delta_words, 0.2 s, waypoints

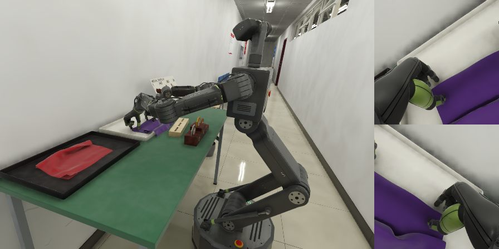R -230 436 1306, -2 99 -15, -96 3 29, 18, tips 15 24 125, 15 69 125, 7 44 74, -10 40 66, -21 39 60. L -295 435 1127, 8 99 13, 93 -3 -36, 18, tips 15 -23 125, 15 -70 126, 7 -43 75, -10 -40 66, -21 -39 59. Base. Camera 1235, 2 33 94, 100 -6 0

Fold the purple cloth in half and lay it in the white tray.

R right 2 down 5 tipaway 0 close 7t500506500i500497500m500500499r500500500l500500499 L right 3 down 6 near 1 tipaway 0 close 11t500492499i500507499m500500500r500500500l500500500 B500500500
